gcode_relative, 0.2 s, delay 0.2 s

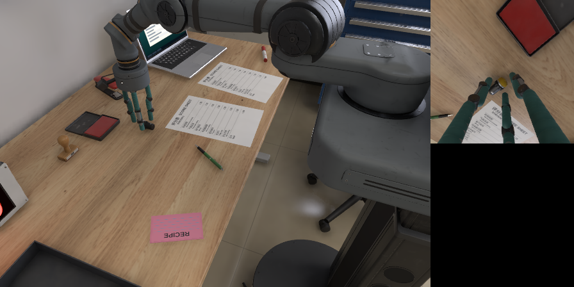R 689 -101 31, -5 1 -100, 100 0 -5, 49. Camera 168 574 669, 27 -69 -67, -93 -37 1

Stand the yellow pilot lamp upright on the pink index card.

G91 G1 X0.1 Y0.2 Z-5.5
